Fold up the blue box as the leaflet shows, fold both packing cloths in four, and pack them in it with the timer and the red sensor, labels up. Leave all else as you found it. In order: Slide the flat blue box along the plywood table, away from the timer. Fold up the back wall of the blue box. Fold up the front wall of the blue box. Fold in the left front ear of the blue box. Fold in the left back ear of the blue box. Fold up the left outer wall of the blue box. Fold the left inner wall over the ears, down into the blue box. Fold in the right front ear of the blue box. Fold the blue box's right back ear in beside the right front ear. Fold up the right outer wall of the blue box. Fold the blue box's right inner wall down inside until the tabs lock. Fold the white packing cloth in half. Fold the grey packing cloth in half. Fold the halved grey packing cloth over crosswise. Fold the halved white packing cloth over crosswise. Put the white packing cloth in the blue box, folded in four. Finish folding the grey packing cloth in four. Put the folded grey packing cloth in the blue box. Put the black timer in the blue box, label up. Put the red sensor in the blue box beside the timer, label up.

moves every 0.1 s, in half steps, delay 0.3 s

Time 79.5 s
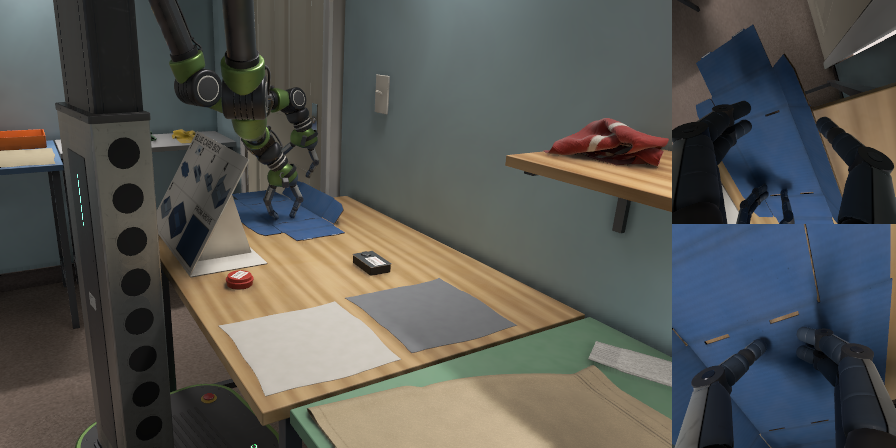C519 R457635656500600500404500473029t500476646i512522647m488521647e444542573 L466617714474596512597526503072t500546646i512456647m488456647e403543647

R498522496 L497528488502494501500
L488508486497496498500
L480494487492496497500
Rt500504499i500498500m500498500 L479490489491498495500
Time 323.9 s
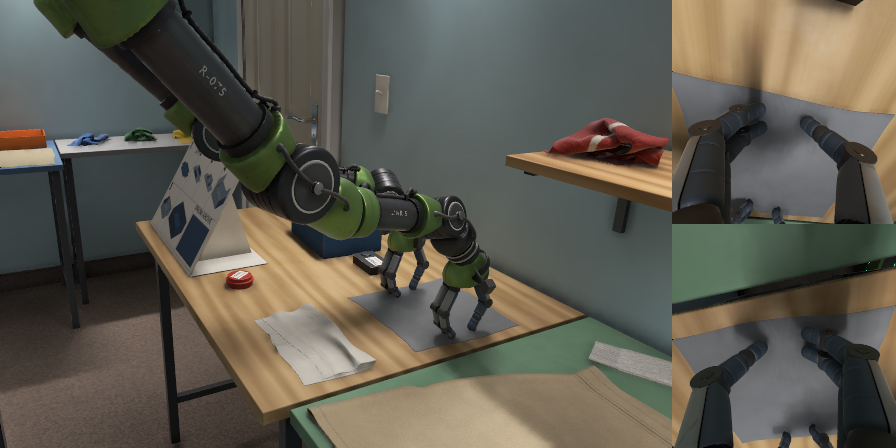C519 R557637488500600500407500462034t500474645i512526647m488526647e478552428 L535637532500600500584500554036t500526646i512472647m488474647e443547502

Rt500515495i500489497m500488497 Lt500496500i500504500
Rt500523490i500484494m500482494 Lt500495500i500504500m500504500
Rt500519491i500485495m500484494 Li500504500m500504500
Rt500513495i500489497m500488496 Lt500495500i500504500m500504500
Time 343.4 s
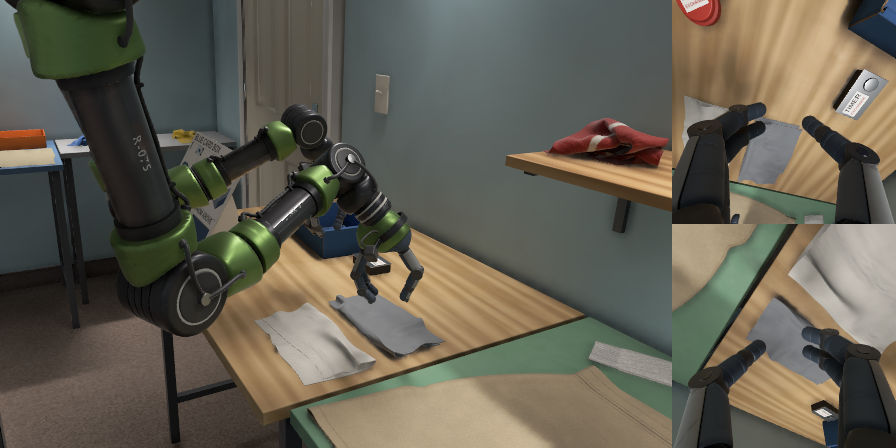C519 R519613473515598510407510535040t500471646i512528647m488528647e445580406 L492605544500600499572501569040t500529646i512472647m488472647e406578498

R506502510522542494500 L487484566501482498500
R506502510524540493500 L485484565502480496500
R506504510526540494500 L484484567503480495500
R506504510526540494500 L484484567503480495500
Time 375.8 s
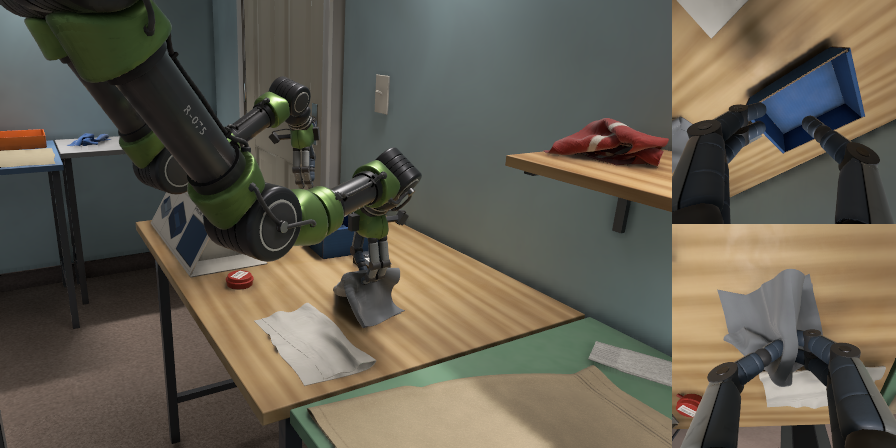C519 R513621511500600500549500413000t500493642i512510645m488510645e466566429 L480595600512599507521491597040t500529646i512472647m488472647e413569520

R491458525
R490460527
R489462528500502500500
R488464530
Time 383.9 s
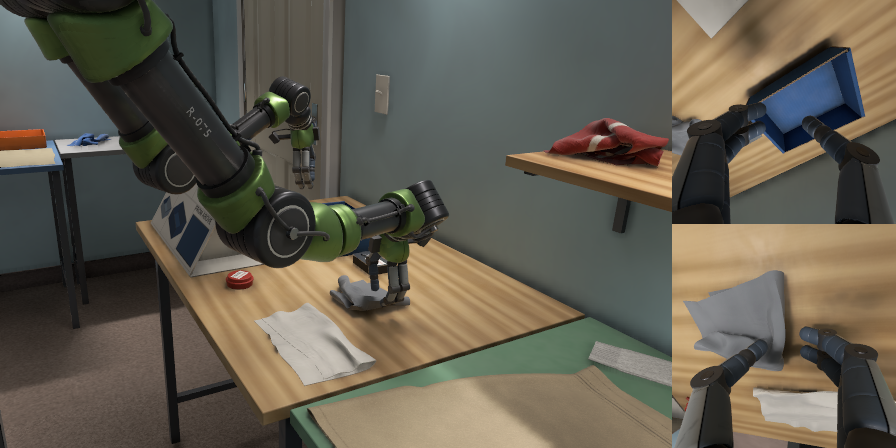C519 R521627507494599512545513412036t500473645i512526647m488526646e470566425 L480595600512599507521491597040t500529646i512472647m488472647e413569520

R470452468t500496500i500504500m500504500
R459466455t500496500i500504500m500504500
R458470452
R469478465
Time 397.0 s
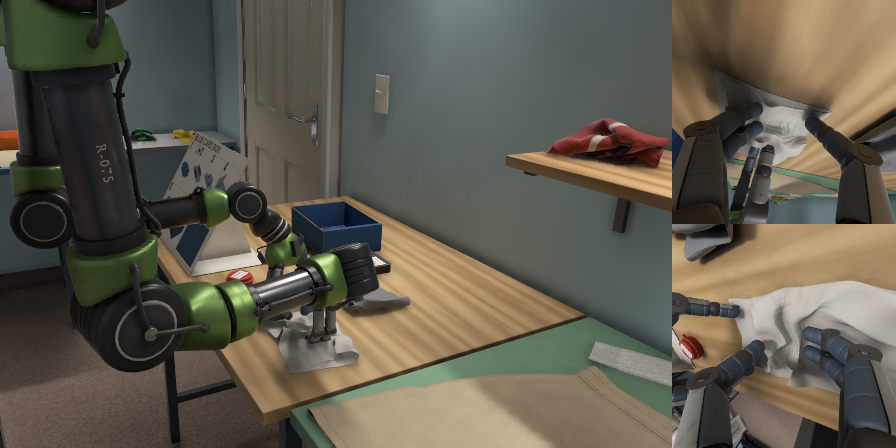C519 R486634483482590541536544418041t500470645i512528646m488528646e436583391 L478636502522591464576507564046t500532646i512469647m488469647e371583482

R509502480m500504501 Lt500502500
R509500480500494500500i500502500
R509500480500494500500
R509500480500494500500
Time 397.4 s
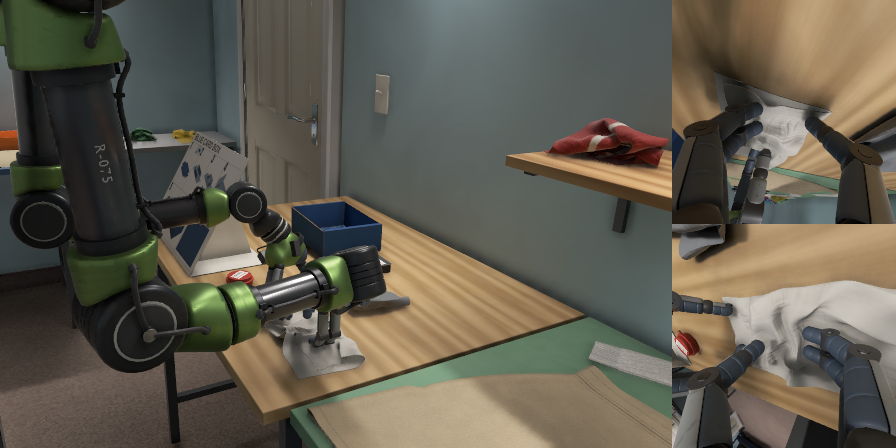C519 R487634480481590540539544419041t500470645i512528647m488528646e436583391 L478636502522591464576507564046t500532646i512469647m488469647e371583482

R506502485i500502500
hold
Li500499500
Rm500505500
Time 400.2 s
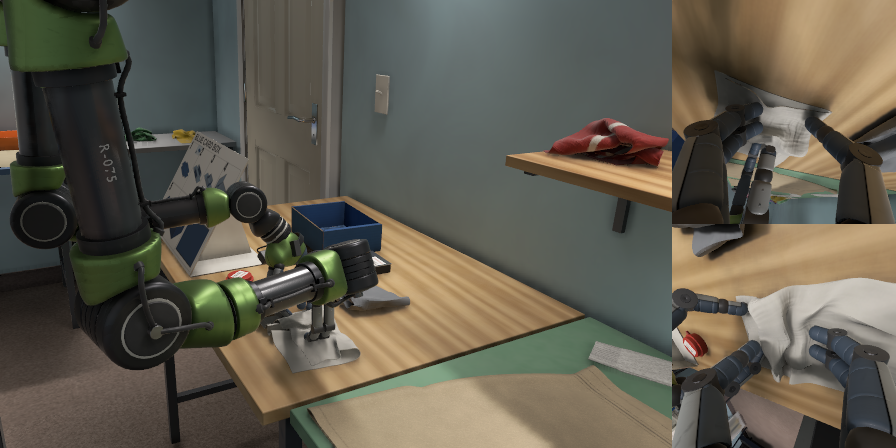C519 R484633487481589541537545419053t500465645i512535647m488535647e437583393 L478636502522591464576507564046t500532646i512469647m488469647e371583482

hold
Lt500502500
Li500499500
Rm500501500
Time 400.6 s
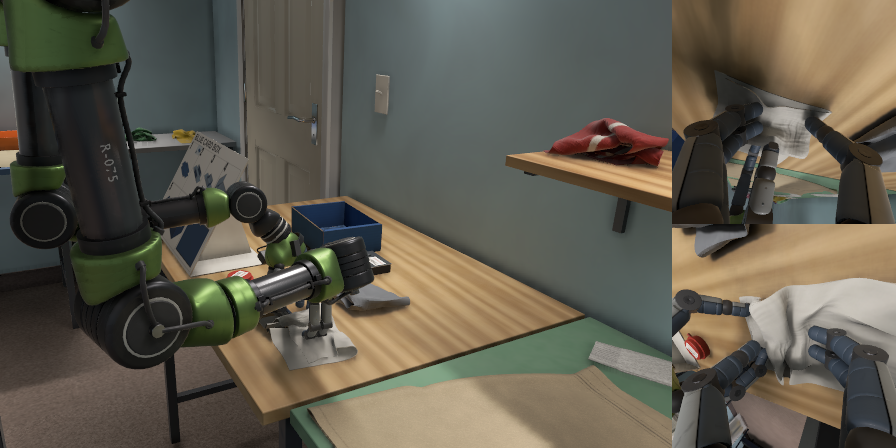C519 R483633489482589541536545418053t500465645i512535647m488535647e437583393 L478636502522591464576507564046t500532645i512469647m488469647e371583482

Rt500497500i500503500m500504500
R498502504498504499500
R498502508491508495500i500504500m500505501
R497504510483508493500
R497508510476508489500
R497510510470506488500i500503500
R497512510465506485500
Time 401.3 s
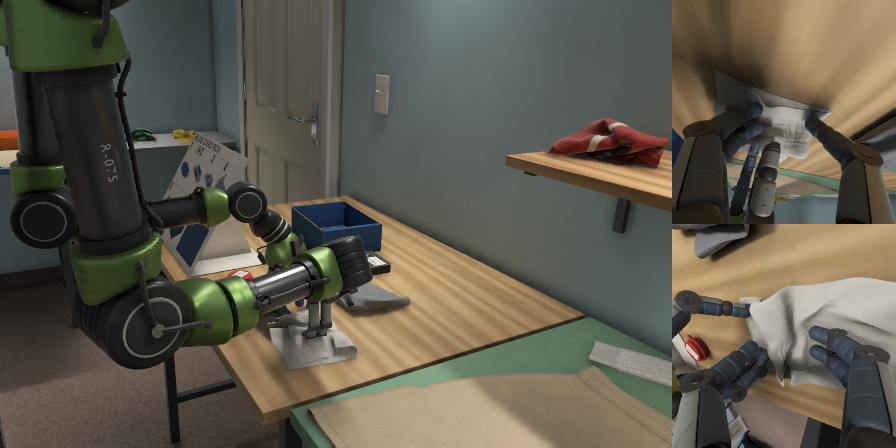C519 R483633489484591539534542416057t500462645i512536646m488536646e437583393 L478636502522591464576507564046t500532645i512469646m488469647e371583482

R497512510465504485500i500502501
R496512507465504485500m500502500
R497512505472502489500i500500501m500501500
R497510501477500492500t500502500i500498500m500498500
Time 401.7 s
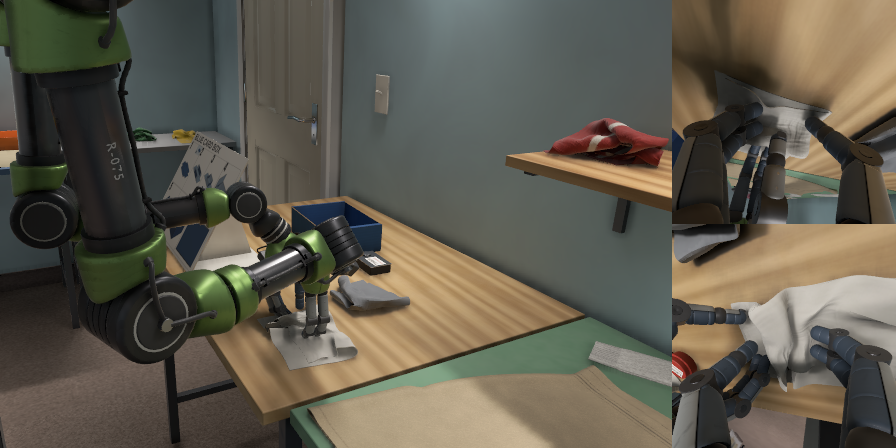C519 R483635490492597522533523409058t500462645i512537646m488537647e438582397 L478636502522591464576507564046t500532645i512469646m488469647e371583482

R498508499487498495500t500504500i500498500m500497500
R498504495t500502500m500499500
R498502495498496499500t500503500i500497500m500498500
R499502493502496501500t500510498i500492499m500492499
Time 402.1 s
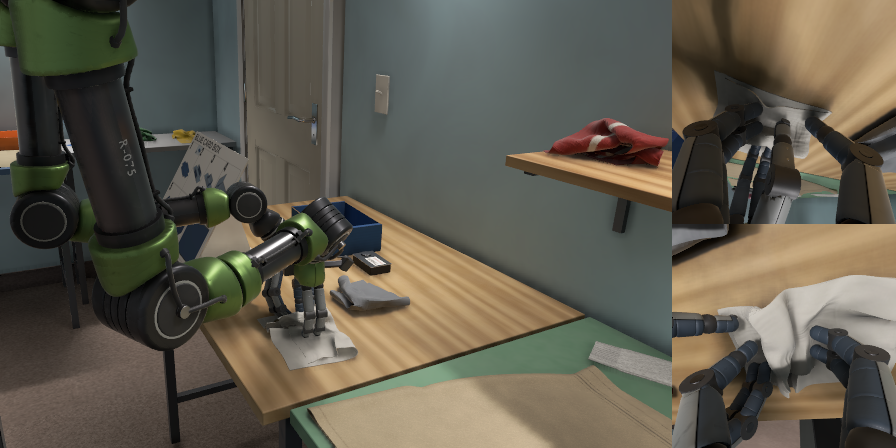C519 R483636491498600505533506406055t500463645i512535647m488535646e440581401 L478636502522591464576507564046t500532645i512469646m488469647e371583482

R499502493502494501500t500505500i500496500m500496500
R499502493502494501500t500507499i500494500m500494500
R499500493502494501500t500515496i500487498m500487498
R499500493t500523492i500481495m500481495
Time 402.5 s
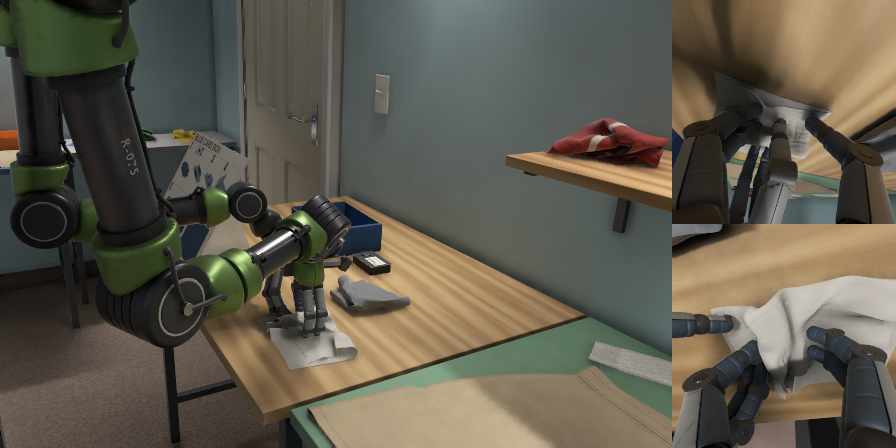C519 R483637490499600504535504407043t500470644i512530646m488530646e440582401 L478636502522591464576507564046t500532645i512469646m488469647e371583482

R499500493502496501500t500520493i500483495m500483495
R501500494502496501500t500510498i500490498m500490498
R502500492502494501500t500501502i500497501m500497501
R502500492502494501500t500499503i500500502m500499502
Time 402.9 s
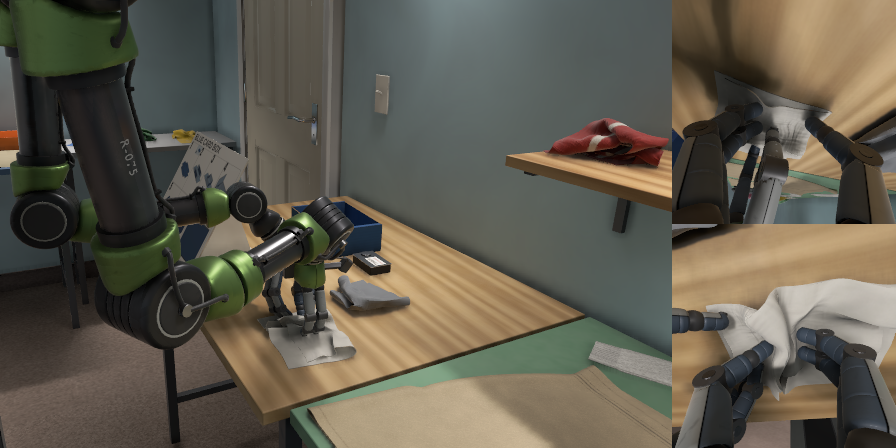C519 R483637489498600504538505408010t500488640i512515643m488516643e440582400 L478636502522591464576507564046t500532645i512469646m488469647e371583482

R500500491502494501500t500497502i500502501m500501501 Li500500501
R500500491502494501500t500494503i500505502m500504502
Rt500491503i500508502m500507502
Rt500492502i500507502m500507502
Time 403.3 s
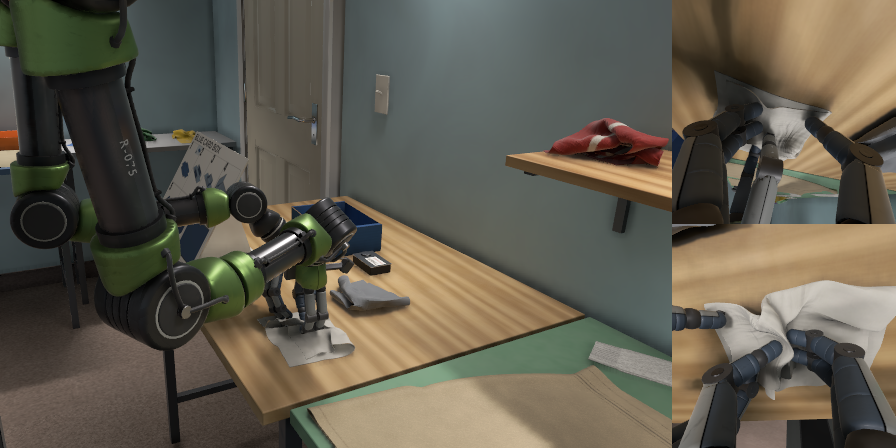C519 R483637488497600505542506409007t500488642i512511644m488512644e440582400 L478636502522591464576507564046t500532645i512469647m488469647e371583482

Rt500494502
Rt500497501i500503501m500504501 Lt500502501
Rm500504501
Rt500501500i500502501
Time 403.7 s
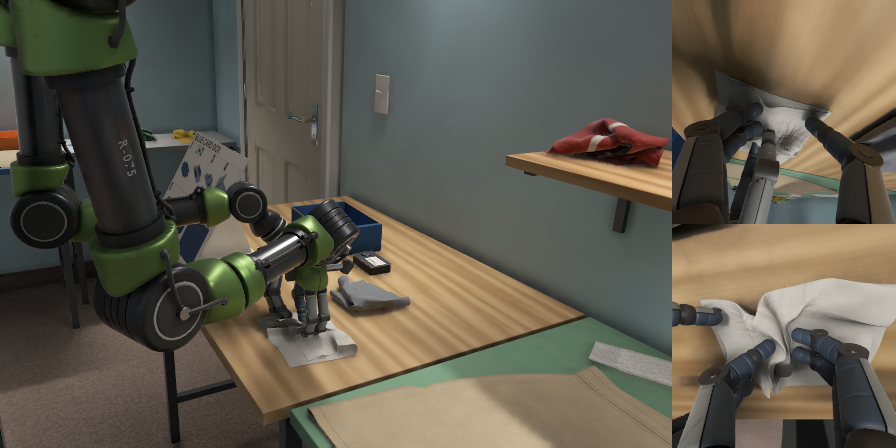C519 R484637487497600506543507410021t500480645i512518646m488518646e440582399 L478636502521591464576507564046t500532645i512469647m488469647e371583482

Rt500502499i500500501m500501500 Li500499500
R499500497t500509497i500495499m500494499
R500500496503498499500t500516494i500489496m500488497
R500502496t500522490i500483493m500483494
R500500496t500518492i500485494m500485494
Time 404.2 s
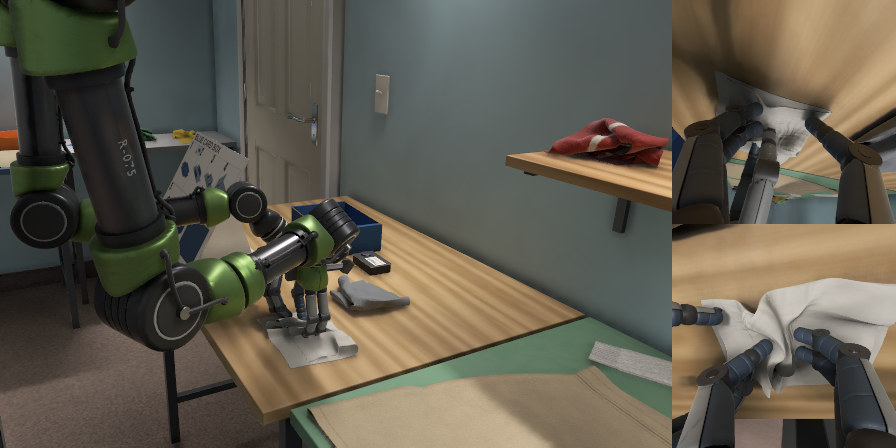C519 R484637487497600506543507410020t500481644i512518646m488519646e440582399 L478636502522591464576507564046t500532646i512469647m488469647e371583482

R500500496500498500500i500488496m500489496 Lt500503500
R500500496
R501500494t500513494m500489496
R501502494500498500500i500488495
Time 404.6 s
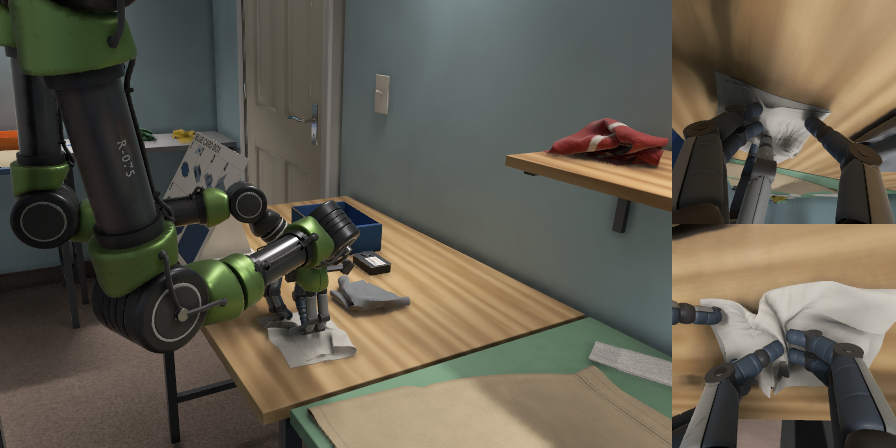C519 R484637486497600507544508411000t500492641i512510644m488509643e440582399 L478636502522591464576507564046t500532646i512469647m488469647e371583482

R501502494500496500500t500515493m500489495
R501502494i500488495
Rm500488495
Ri500487495
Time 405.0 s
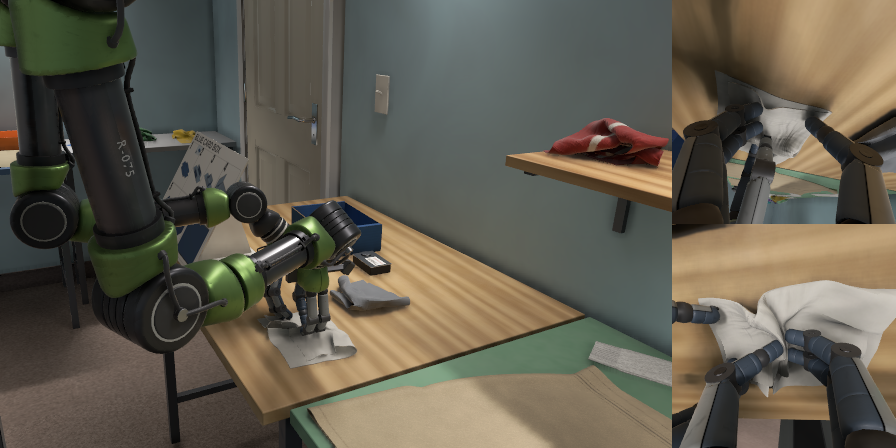C519 R484637486497600507545508411000t500492641i512509644m488509644e440582399 L478636502522591464576507564046t500532645i512469647m488469647e371583482

hold
hold
Ri500487494
hold
Rt500516492
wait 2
R499502497 L493480508
R498500499 L490458515502500501500i500499500m500499500
L482442524504496505500
R497498501 L475442530507492508500t500499500
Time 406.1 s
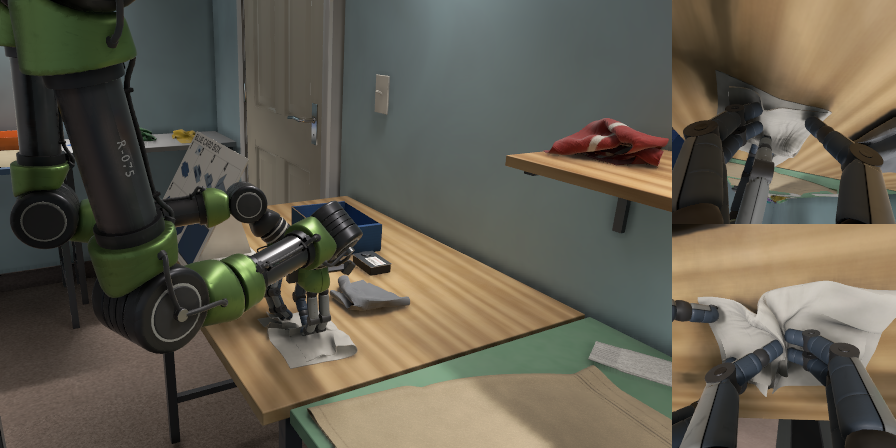C519 R484637485497600507546508412000t500491642i512509645m488508644e440582399 L478636502522591464576507564046t500532645i512469647m488469647e371583482

R497486501498500499500 L467448536509488512500m500499500
R497472501 L460452540509486512500t500499500i500499500m500499500
R499460502498500499500 L454456543509486514500
R499456502498500499500 L449460548509486514500t500501500m500499500
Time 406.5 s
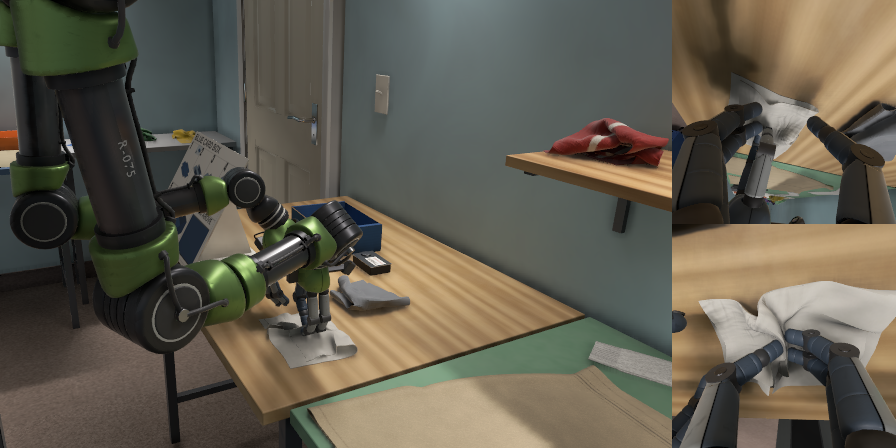C519 R484636485497600506546507411000t500492642i512509645m488508644e440582399 L474627507519593468574508567048t500534646i512468647m488468647e371583481

R498454504 L447462547510488515500m500499500
R498454504496500498500 L448462545511486513500i500499500m500499500
R500456504496500498500 L448462542511486513500m500499500
R502456505495500497500 L449462540510484510500t500501500i500499500m500499500
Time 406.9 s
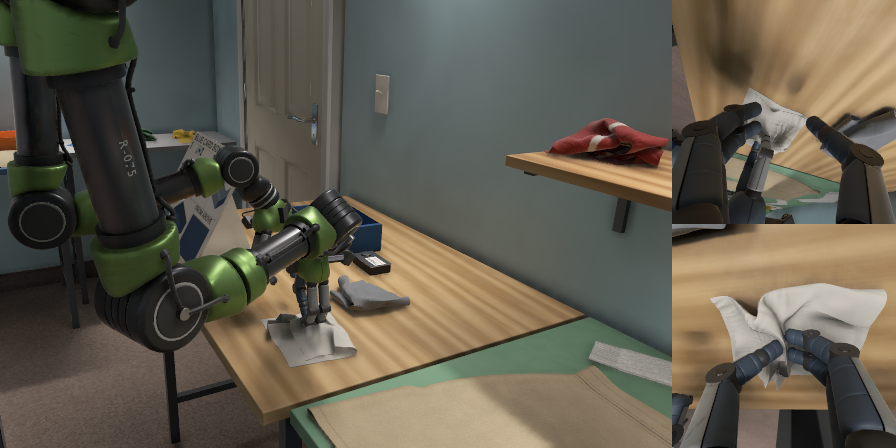C519 R484630486497600506546506411000t500492642i512509645m488508644e441582399 L467620514515595473568510573049t500534646i512467647m488468647e370582480

R502456508 L450462539510482510500m500499500
R501456510495500497500 L448462538513482509500i500499500m500499500
R501456510 L446464537513482509500m500499500
R502456513495500497500 L446464537513482509500t500501500i500499500m500499500
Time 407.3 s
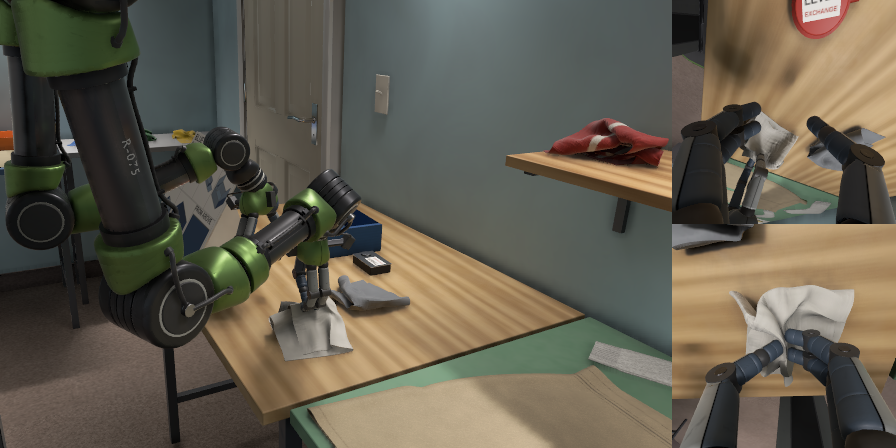C519 R484622487499600503546503411000t500492642i512509645m488508644e442581402 L457613523511598481559509580051t500535646i512467647m488467646e369582479

R502458513 L446464537511482508500i500499500m500499500
R503458515 L444466536512482511500t500501500i500499500m500499500
R503460515 L441468534512482511500i500499500m500499500
R504460518 L441468534512482511500t500501500i500499500m500499500
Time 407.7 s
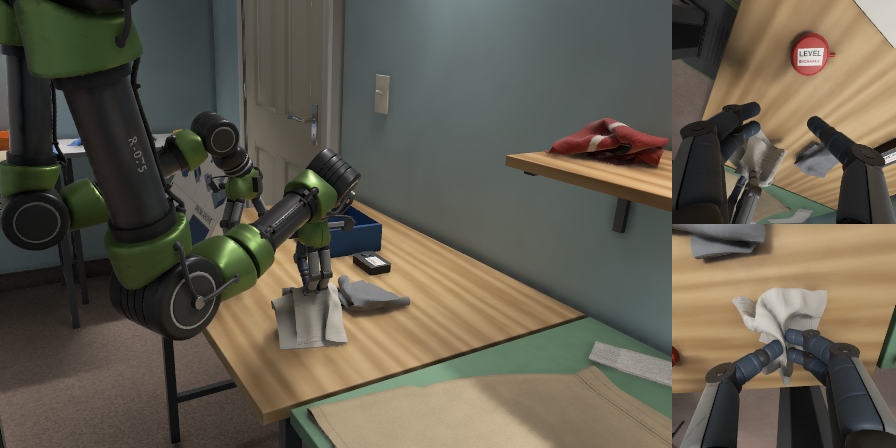C519 R485616489500600501546501411000t500492642i512509645m488508644e444580405 L449608529508599488551506586052t500535646i512466647m488466646e367582477

R504462518 L439468533511482508500i500499500m500499500
R505460521 L443470530511482508500
R505462523 L459478521
R505464523 L478488511
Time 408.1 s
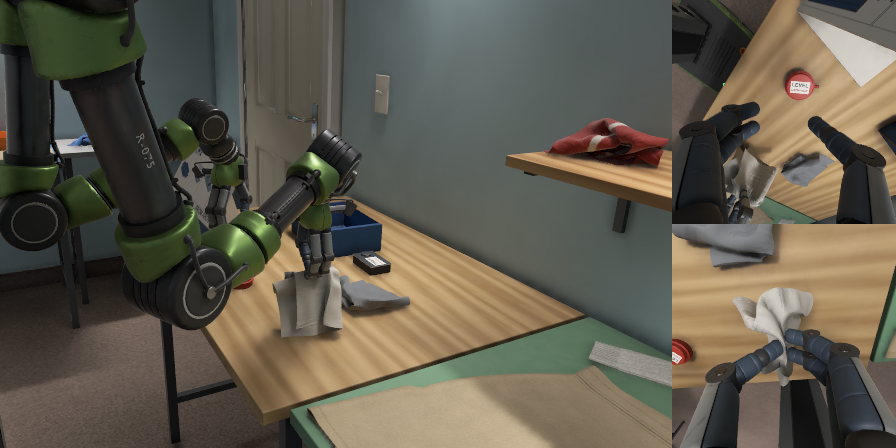C519 R486608492500600500546500411000t500492642i512509645m488508644e446579409 L438602536503600496540502592054t500536646i512465647m488465646e366582476

R502476517
hold
L499500497502500501500
hold
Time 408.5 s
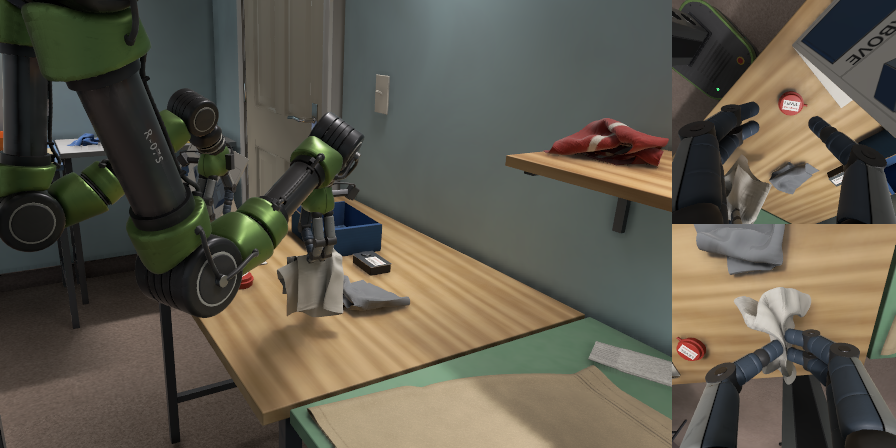C519 R487603496500600500546500411000t500492642i512509645m488508644e449577414 L433599539500600500535500594054t500536646i512465647m488465646e366582475

R499498497
L499498497
hold
hold
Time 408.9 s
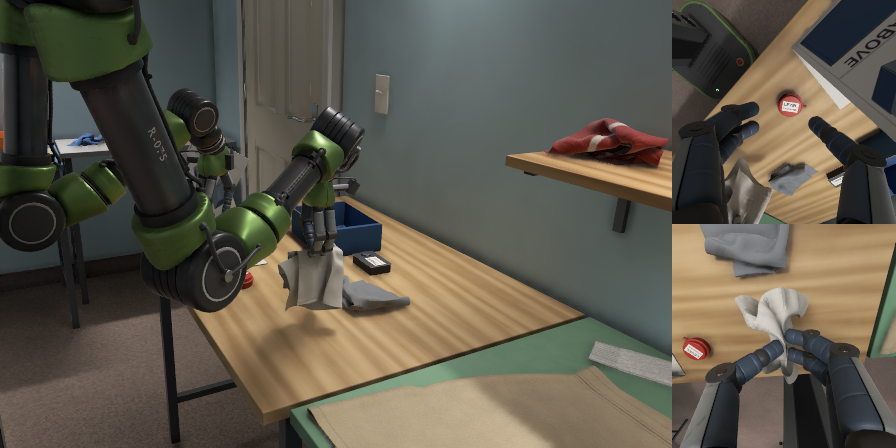C519 R487602497500600500546500411000t500492642i512509645m488508644e449577414 L433599539500600500535500594054t500536646i512465647m488465646e366582474

hold
hold
hold
hold
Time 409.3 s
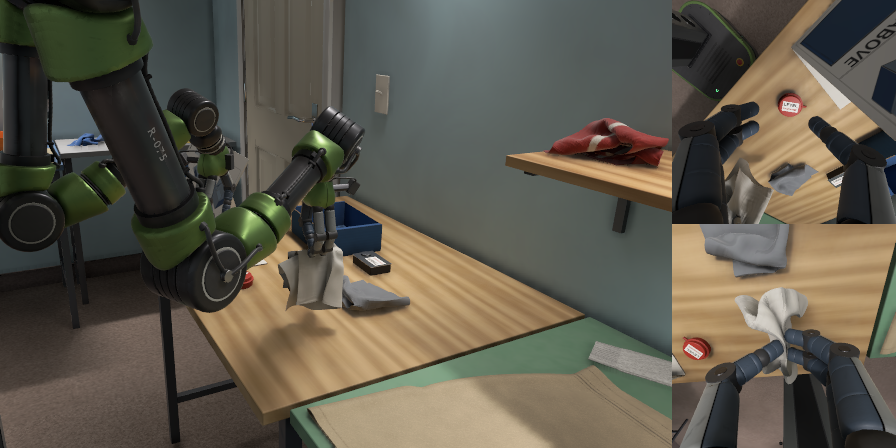C519 R487602497500600500546500411000t500492642i512509645m488508644e449577414 L433599539500600500535500594054t500536646i512465647m488465646e366582475

hold
hold
hold
hold
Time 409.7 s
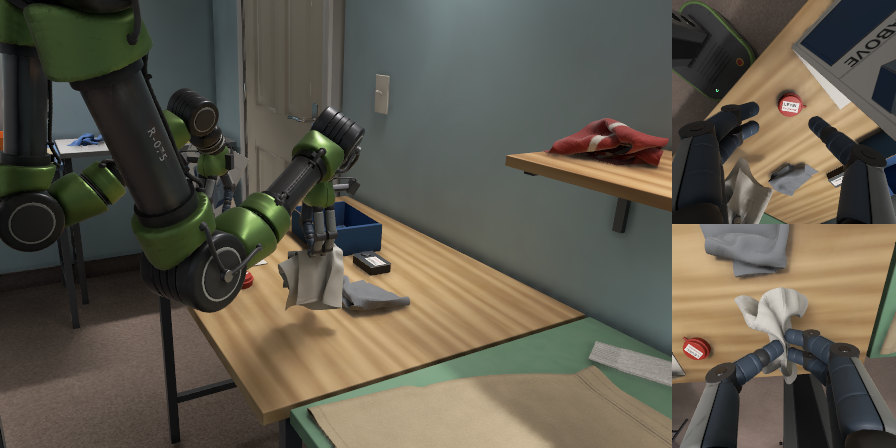C519 R487602497500600500546500411000t500492642i512509645m488508644e449577414 L433599539500600500535500594054t500536646i512465647m488465646e366582475

hold
hold
R489498512
R478498524
R469500536
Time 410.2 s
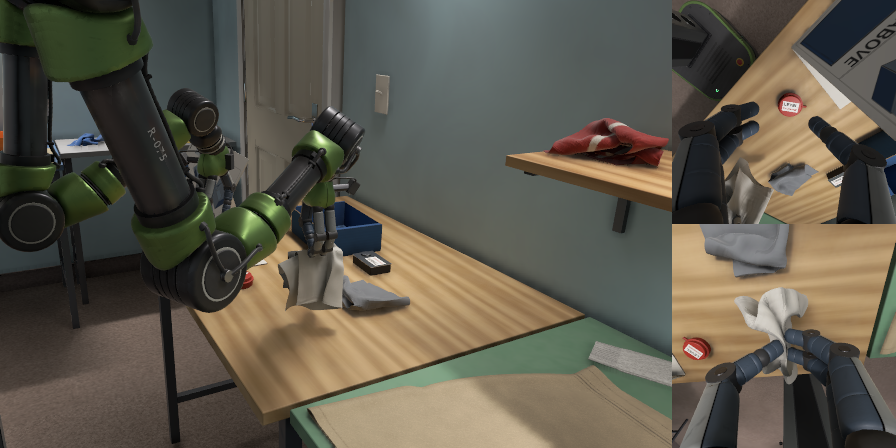C519 R487602497500600500546500411000t500492642i512509645m488508644e449577414 L433599539500600500535500594054t500536646i512465647m488465646e366582475

R467500539
R468500537
R468500537
R468502537
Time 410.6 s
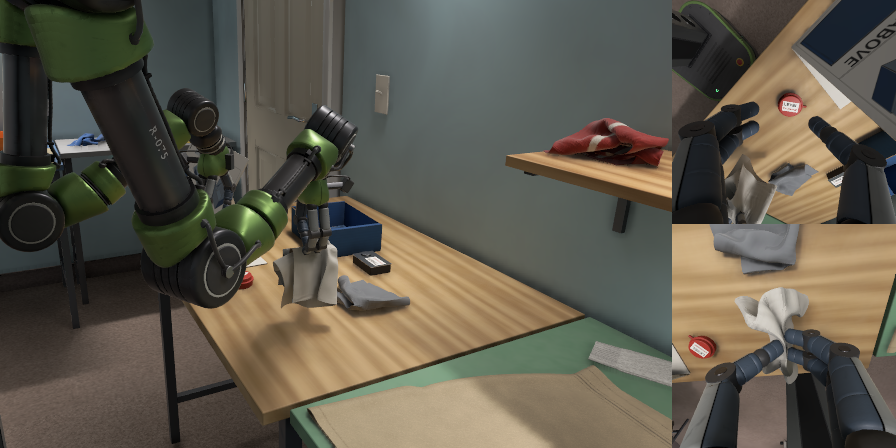C519 R483602502500600500546500411000t500492642i512509645m488508644e449576417 L433599539500600500535500594054t500536646i512465647m488465646e366582475

R467502536
R466504541
R464506542
R465508544
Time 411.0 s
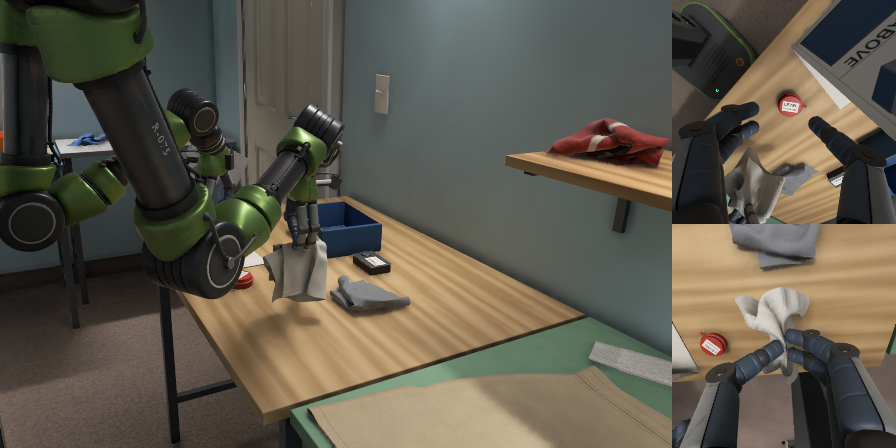C519 R477603510500600500546500411000t500492642i512509645m488508644e448575421 L433599539500600500535500594054t500536646i512465647m488465646e366582475

R465510543
R472512535
R479518523502500501500
R490522506505500503500
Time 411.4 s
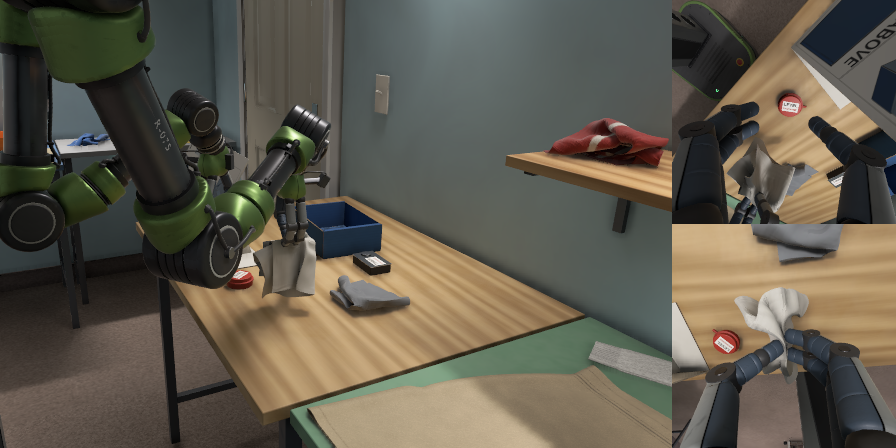C519 R472604516500600500546500411000t500492642i512509645m488508644e447574425 L433599539500600500535500594054t500536646i512465647m488465646e366582475

R500528491507500504500
R512534474509500505500
R516538466512500504500
R518538462512500504500
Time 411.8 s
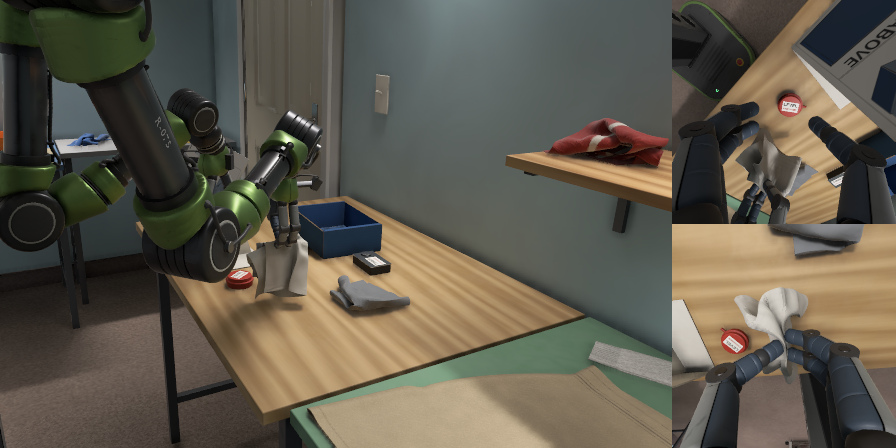C519 R469608519499600502546502411000t500492642i512509645m488508644e446574425 L433599539500600500535500594054t500536646i512465647m488465646e366582475

R518536462511500506500
R518532462511500506500
R518530462512500507500
R517528459512500507500
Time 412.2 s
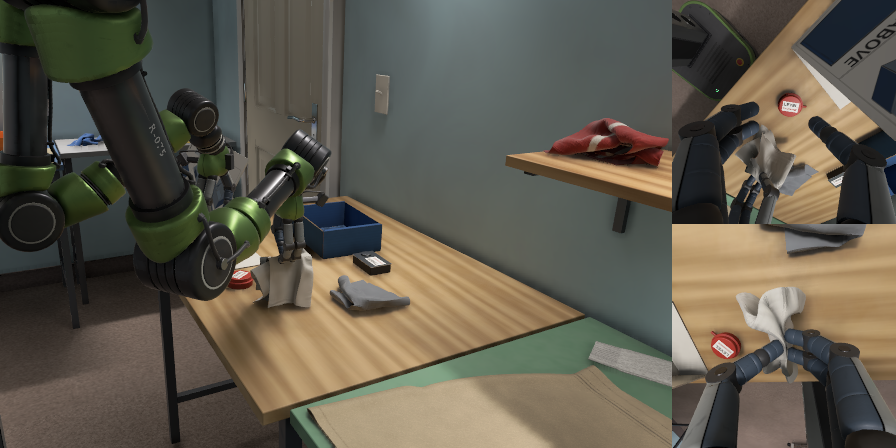C519 R473615513496600508546509412000t500492642i512509645m488508644e446577417 L433599539500600500535500594054t500536646i512465647m488465646e366582475

R519528460512500507500
R520526459512500507500
R520526459513500505500
R519526460513500505500
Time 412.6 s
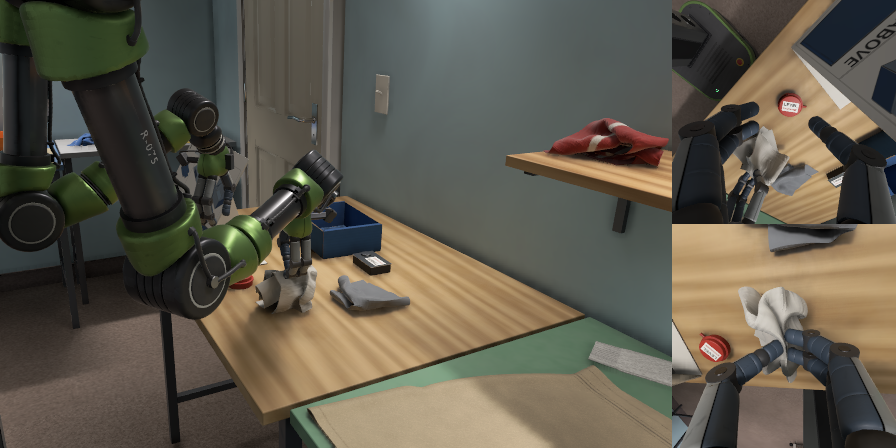C519 R475620508492599514545516412000t500492642i512509645m488508644e444579410 L433599539500600500535500594054t500536646i512465647m488465646e366582475

R519526460512500507500
R519526460511500506500
R518526458511500506500
R520526459511500506500
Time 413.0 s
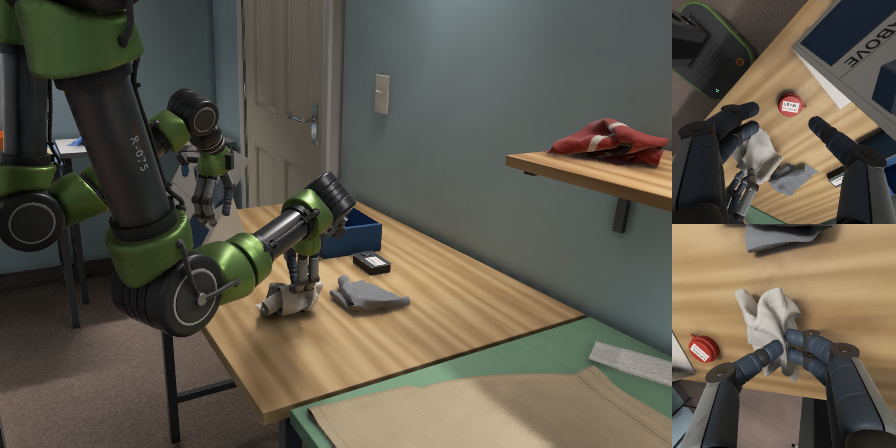C519 R479625500488597523545526414000t500492642i512509645m488508644e443581404 L433599539500600500535500594054t500536646i512465647m488465646e366582475

R520526459511500506500
R520522459511500506500
R521522457511500506500
R519518456511500506500
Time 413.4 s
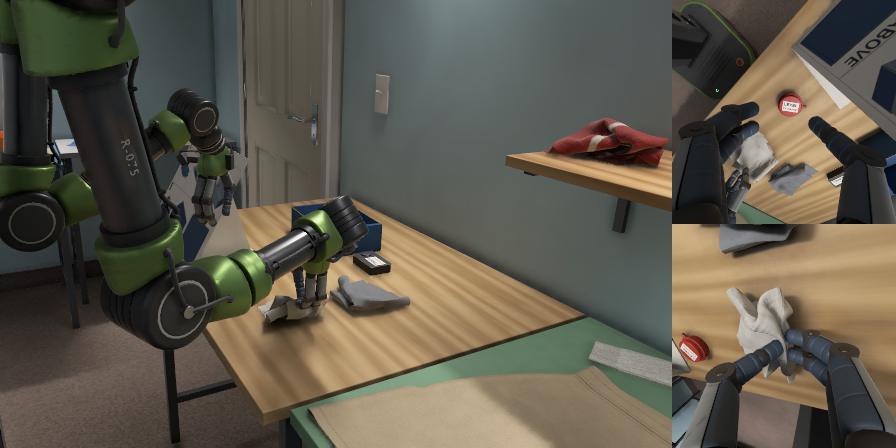C519 R482629495485595528544532416000t500492642i512509645m488508644e441582399 L433599539500600500535500594054t500536646i512465647m488465646e366582475

R521516457512500504500
R521514457510500503500
R521512457509500505500
R514508469
